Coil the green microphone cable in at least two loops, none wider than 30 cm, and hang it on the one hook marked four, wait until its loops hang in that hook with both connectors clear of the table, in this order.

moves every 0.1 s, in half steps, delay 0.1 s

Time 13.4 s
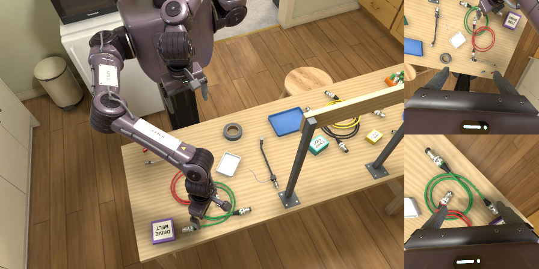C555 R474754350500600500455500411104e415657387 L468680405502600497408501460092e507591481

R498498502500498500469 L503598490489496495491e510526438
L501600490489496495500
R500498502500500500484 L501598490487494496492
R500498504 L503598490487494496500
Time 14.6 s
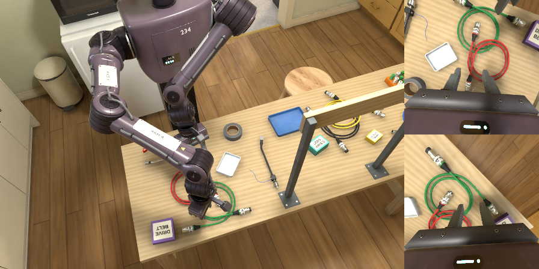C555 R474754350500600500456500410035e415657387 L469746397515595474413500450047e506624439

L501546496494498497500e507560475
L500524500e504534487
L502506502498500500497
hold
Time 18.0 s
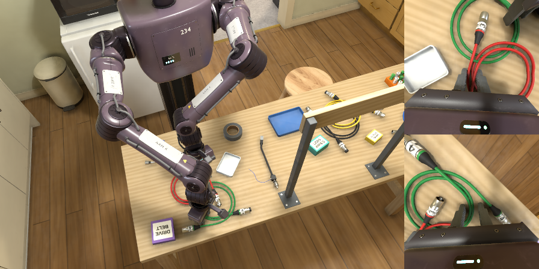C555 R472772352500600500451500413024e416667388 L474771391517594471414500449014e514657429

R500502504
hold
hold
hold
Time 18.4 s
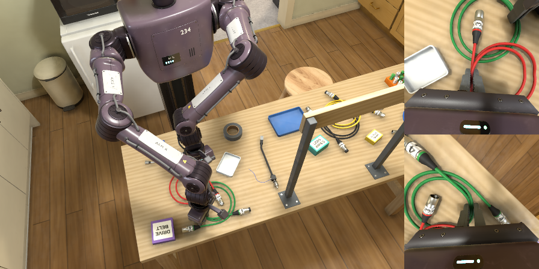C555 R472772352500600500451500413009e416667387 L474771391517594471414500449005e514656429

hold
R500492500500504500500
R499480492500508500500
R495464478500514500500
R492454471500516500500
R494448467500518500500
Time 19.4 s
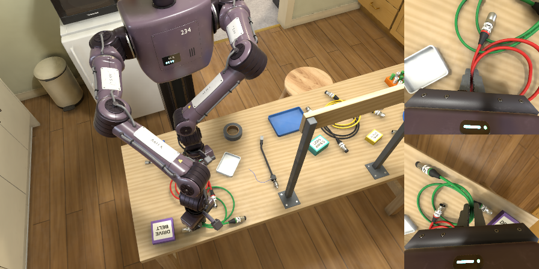C555 R470757341500600500435501424009e417661387 L474771391517594471414500449005e514656429

R482436482498526498500
R477430491496528499500
R473426497496528499500e472452500
R472424502496528499500e470436506
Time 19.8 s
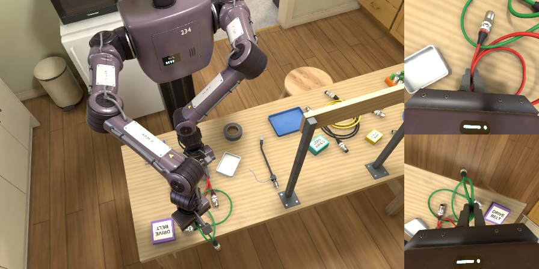C555 R466743337501600498421500438009e412655387 L474771391517594471414500449005e514656429

R470422504494528499500e469440508
R470422504494530499500e469448510
R470424502496530499500e475452513
R470428504496528500500e482454516
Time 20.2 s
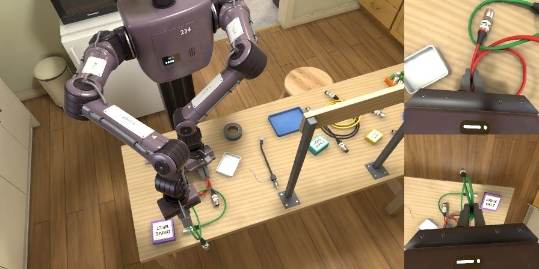C555 R459726336502600494410499457009e403641389 L474771391517594471414500449005e514656429

R474434503496524500500e486458516
R480448502496520500500e492466513
R486462504496514500500e500472512
R494480503498508500500e505486507
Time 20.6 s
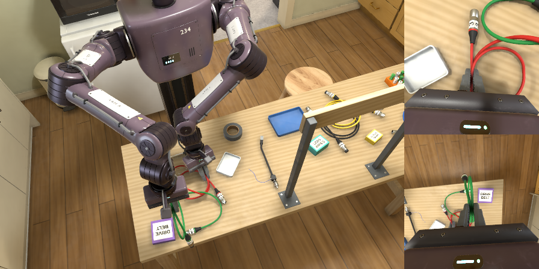C555 R453712336501600490403498475009e398631392 L474771391517594471414500449005e514656429

hold
hold
hold
R500498504
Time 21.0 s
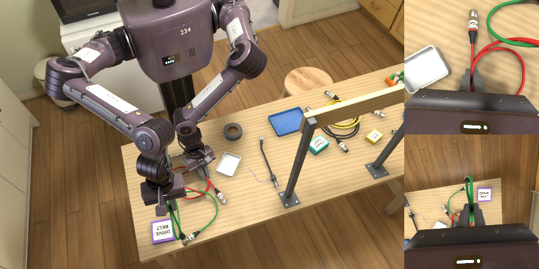C555 R453710336501599490402498478009e397629394 L474771391517594471414500449005e514656429

hold
hold
hold
hold
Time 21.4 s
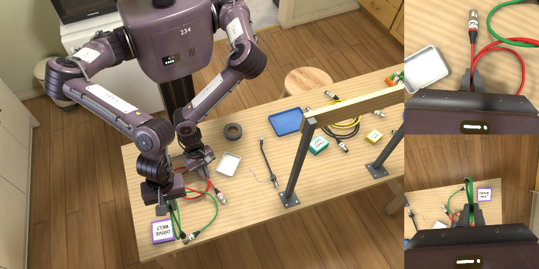C555 R452710336501599490403498478009e397629394 L474771391517594471414500449005e514656429

hold
hold
hold
R500496502
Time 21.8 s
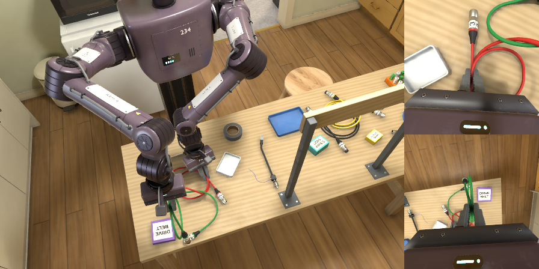C555 R453710336501599490403498478009e397629394 L474771391517594471414500449005e514656429

R496482502498508500500
R492466501494516499500
R488446500492522497500
R482432498491528495500e487464522
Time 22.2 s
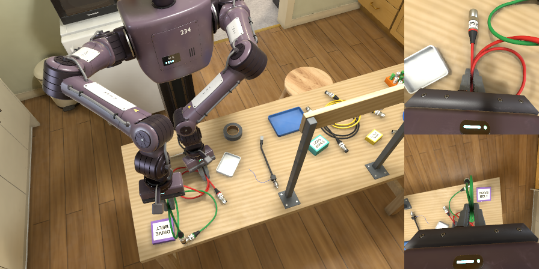C555 R452706336501599488401499484009e396628394 L474771391517594471414500449005e514656429

R479424497489532493500e487458526
R481420496489534495500e491462527
R484418498489534495500e498462529
R490416499487534494500e500458532
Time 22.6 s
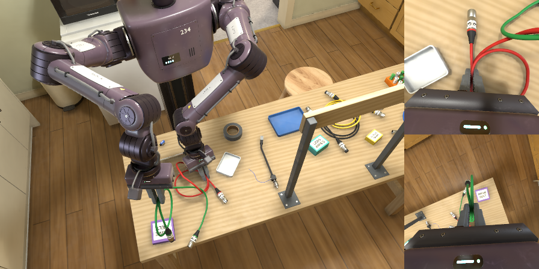C555 R447690335502598480400503507009e391619400 L474771391517594471414500449005e514656429

R496416502489534491500e504460534
R500414504489534489500e510460535
R505414505489534489500e514464534
R507414507489532489500e516472528
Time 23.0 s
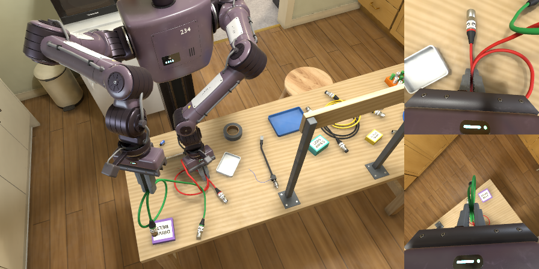C555 R446672335502596470406512532009e391610408 L474771391517594471414500449005e514656429

R507414507489532489500e520472532
R507414507486532488500e525468535
R509414507486532488500e526474531
R509418507488532487500e532478530
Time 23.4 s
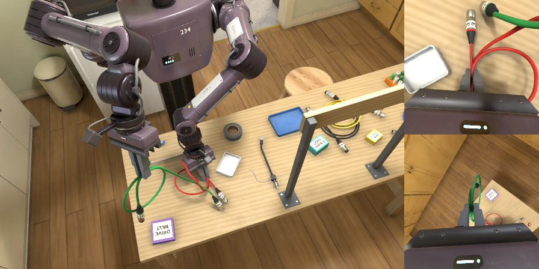C555 R447653336502592461418524552009e394602416 L474771391517594471414500449005e514656429

R511422507490530485500e536478530
R513426504490528485500e535484526
R513430504488526485500
R513434504488524485500
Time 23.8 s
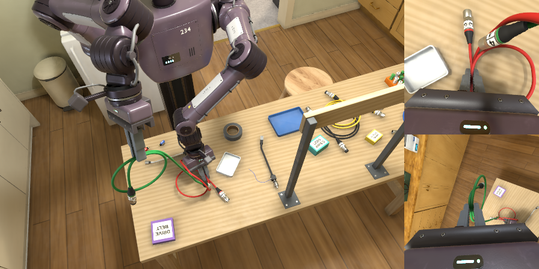C555 R449636337502589454436537567009e401597423 L474771391517594471414500449005e514656429

R515436506490524485500
R513442504492522487500
R511454505493518491500
R509466505493514493500
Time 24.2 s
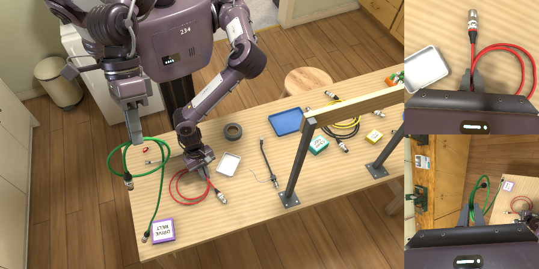C555 R452622337502585447454548575009e409596426 L474771391517594471414500449005e514656429

R504480503
hold
hold
hold
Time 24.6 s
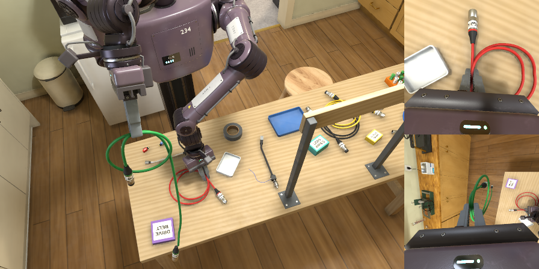C555 R452617337501583445460551576009e412595428 L474771391517594471414500449005e514656429

hold
hold
hold
hold
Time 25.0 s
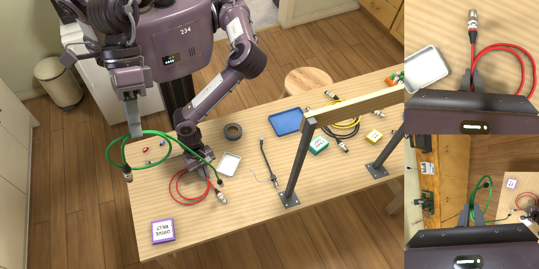C555 R452617337501584445460551576009e412595428 L474771391517594471414500449005e514656429

hold
hold
hold
hold
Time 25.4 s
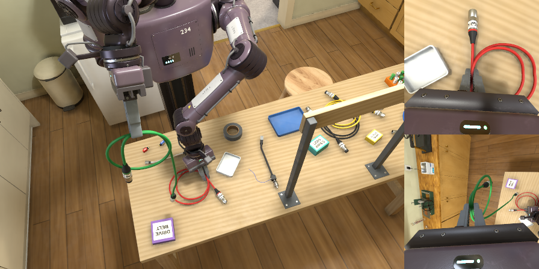C555 R452617337501584445460551576009e412595428 L474771391517594471414500449005e514656429

hold
hold
hold
hold
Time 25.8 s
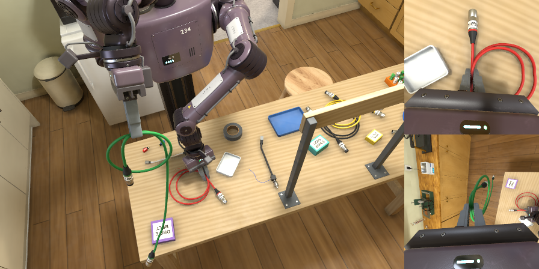C555 R452617337501584445460551576009e412595428 L474771391517594471414500449005e514656429

hold
L502502502500500500527
hold
hold
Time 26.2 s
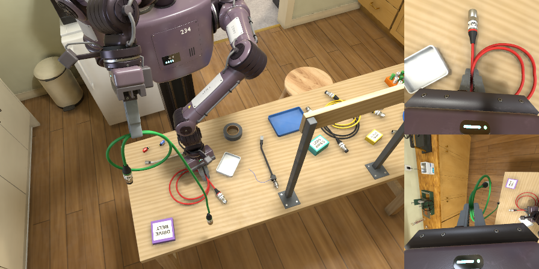C555 R452617337501584445460551576009e412595428 L474771391517594471414500449005e514656429

hold
hold
hold
hold
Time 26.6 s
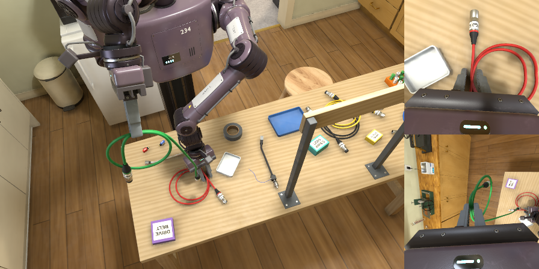C555 R453617337501583445460551576009e412595428 L474771391518594471414500449030e514656429

hold
L496496500
L494484503
L497466506
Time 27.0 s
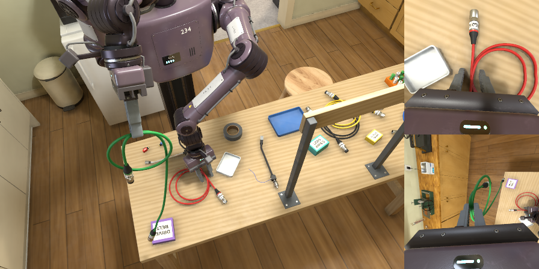C555 R453617337501584445460551576009e412595428 L474771391517594471414500449032e514656429

L500452512
L502442516500496500500
L504438520500492500500
L513436525502486502500
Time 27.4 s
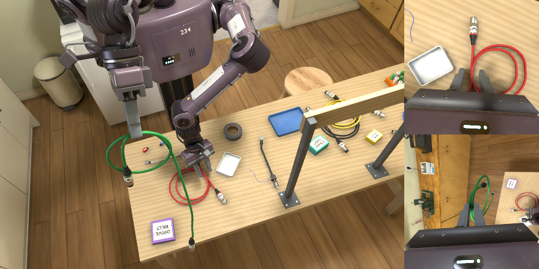C555 R452617337501584445460551576009e412595429 L473762393518594471414500448032e516650430

L524434529502478504500
L538438533502472504503
L553446540504470503500
L568456542505470505507
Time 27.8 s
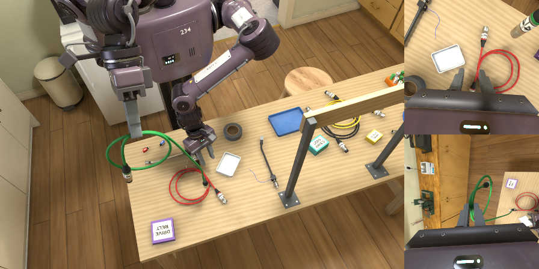C555 R452617337501584445460551576009e412595428 L479748398520595475423499436032e523641434

L580464542505472505500
L588472543505472505505e577472551
L590474545505472505500e572464560
L590472545505472505505e575472567
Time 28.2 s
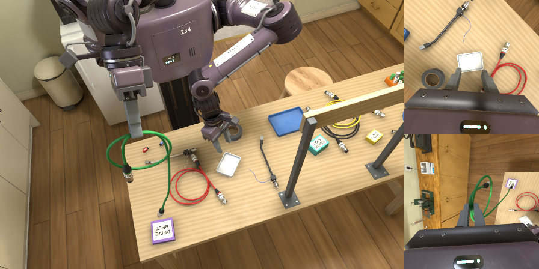C555 R453617337501584445460551576009e412595428 L496739407520596483440498420044e540635443

L590472543505474507500e576486573
L588474543505474507504
L588474543505472505500
L586476542505472505505
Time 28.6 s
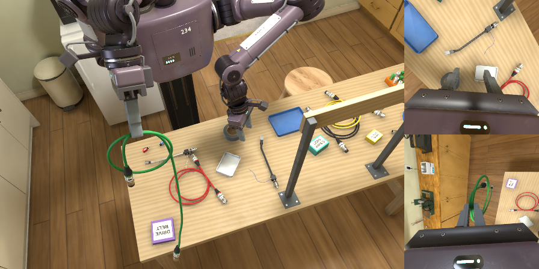C555 R453617337501584445460551576009e412595428 L516733417517598490458498409053e557630460

L581476538503476506500
L569478534502480504500
L550482526502484502500
L530490516502490502500
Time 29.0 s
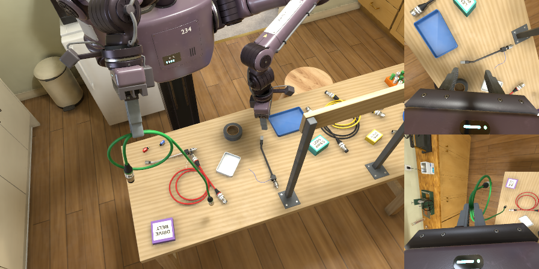C555 R453617337501584445460551576009e412595428 L534728425514599495475499403058e569632479

L511494507502496500500
hold
hold
hold
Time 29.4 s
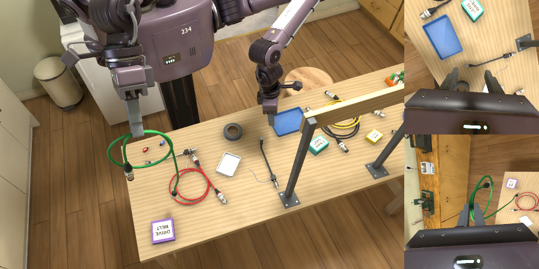C555 R453617337501584445460551576009e412595428 L538727427513599497480500402058e571633483

hold
hold
L496500500
hold
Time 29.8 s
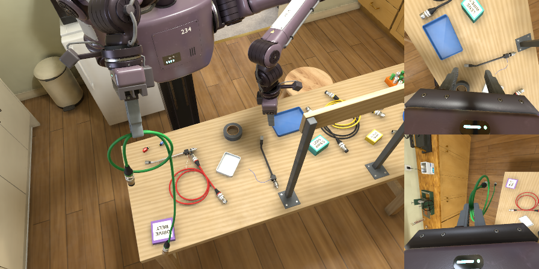C555 R453617337501583445460551576009e412595428 L538727427514599497480500402058e571633483

hold
hold
hold
hold
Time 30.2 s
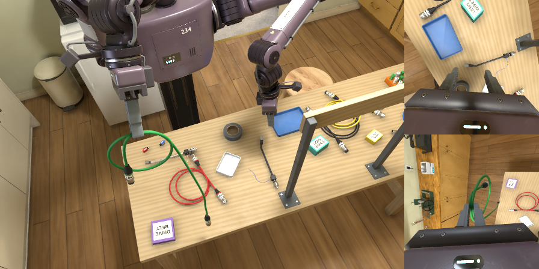C555 R453617337501584445460551576009e412595428 L538727426514599497480500402058e571633482

hold
hold
hold
hold
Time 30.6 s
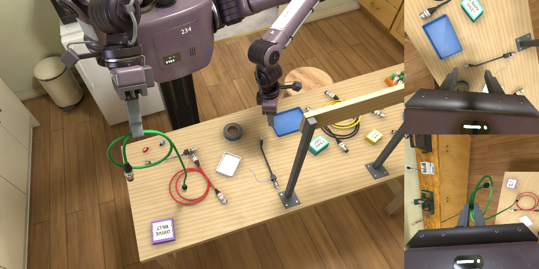C555 R453617337501584445460551576009e412595428 L538727427514599497480500402058e571633482

L498498502
hold
hold
hold
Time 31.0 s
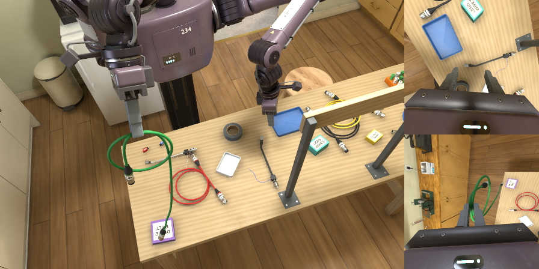C555 R453617337501583445460551576009e412595428 L538727427514599497480500402058e571633483

hold
hold
hold
hold
